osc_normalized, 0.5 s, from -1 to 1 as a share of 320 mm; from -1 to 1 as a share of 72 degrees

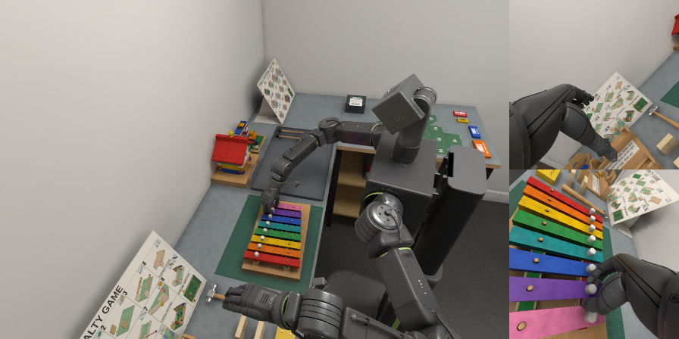R 473 22 862, -4 -13 -99, 34 93 -14, 25, tips 11 17 104, 21 54 106, 6 56 106, -8 34 55, -18 33 50. L 280 552 1180, 35 0 -94, -94 0 -35, 81, tips 13 10 103, 18 -89 104, 3 -90 105, -11 -90 102, -24 -88 86. Base. Camera 94 803 1845, 38 -65 -66, -89 -45 -7

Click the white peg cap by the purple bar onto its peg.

[0.000, 0.000, 0.000, 0.000, 0.000, 0.000, 0.29, -0.001, 0.018, 0.005, 0.002, 0.003, 0.003, -0.005, -0.019, 0.004, 0.000, 0.000, 0.000, 0.000, 0.000, 0.000, 0.000, 0.000, 0.000, 0.000, 0.000, 0.000, -1.00, 0.000, 0.000, 0.000, 0.000, 0.000, 0.000, 0.000, 0.000, 0.000, 0.000, 0.000, 0.000, 0.000, 0.000, 0.000, 0.000, 0.000, 0.000]
